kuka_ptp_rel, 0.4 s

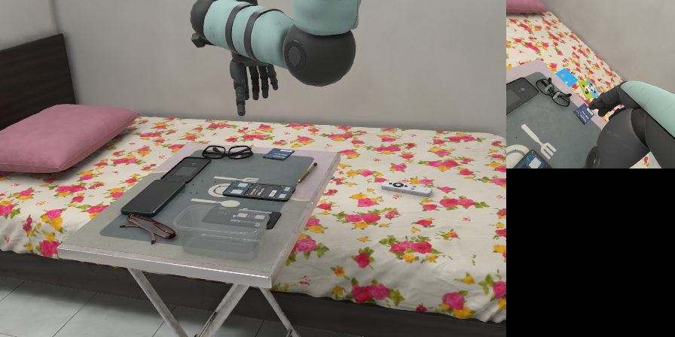R joints -49 3 102 69 -61 -23, 386 217 193, 0 0 -100, 100 0 0, 96, tips 15 -12 123, 26 105 124, 5 106 125, -16 106 122, -40 102 103. Torso joints 278. Base. Camera -760 -7 521, 91 17 -38, 16 -98 -6

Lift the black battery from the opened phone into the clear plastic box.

GRIP(78.2)
SET_middle({middle_x 0.0, middle_y -54.8, middle_z -29.1})
SET_ring({ring_x 4.1, ring_y -51.3, ring_z -18.8})
SET_little({little_x 8.0, little_y -39.7, little_z -0.4})
